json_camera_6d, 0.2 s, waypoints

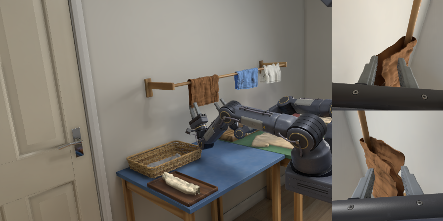R 326 -50 1758, -54 -83 14, -49 45 75, 46. L 154 -24 1635, -28 -90 34, 49 -43 -76, 34. Base. Camera 631, -9 -98 -20
{"right": {"position": [0.326, -0.050, 1.758], "rotation": [0.684, -0.335, 0.648, -0.489, 0.448, 0.748], "gripper": 0.046}, "left": {"position": [0.154, -0.024, 1.635], "rotation": [-0.828, 0.047, -0.559, 0.487, -0.435, -0.758], "gripper": 0.034}, "base": [0.000, 0.000, 0.000]}

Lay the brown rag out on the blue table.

{"right": {"position": [0.321, -0.058, 1.757], "rotation": [0.685, -0.335, 0.647, -0.487, 0.450, 0.749], "gripper": 0.046}, "left": {"position": [0.154, -0.024, 1.634], "rotation": [-0.827, 0.042, -0.561, 0.488, -0.443, -0.752], "gripper": 0.034}, "base": [0.000, -0.001, 0.000]}
